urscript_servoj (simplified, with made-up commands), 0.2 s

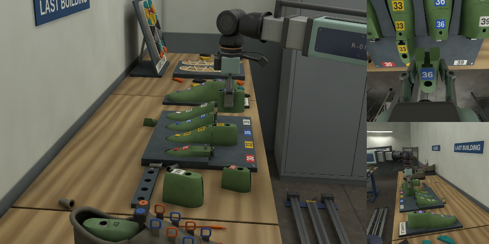R joints 29 93 43 43 0 -93 -29, 527 -262 126, 0 0 -100, 1 -100 0, 46. Torso joints 682. Camera 547 1041 517, 8 -94 -34, -100 -9 2
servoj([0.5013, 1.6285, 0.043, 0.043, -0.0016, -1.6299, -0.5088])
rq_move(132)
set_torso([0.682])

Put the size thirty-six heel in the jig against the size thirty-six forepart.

servoj([0.5470, 1.5752, 0.051, 0.051, -0.0077, -1.5740, -0.5536])
rq_move(158)
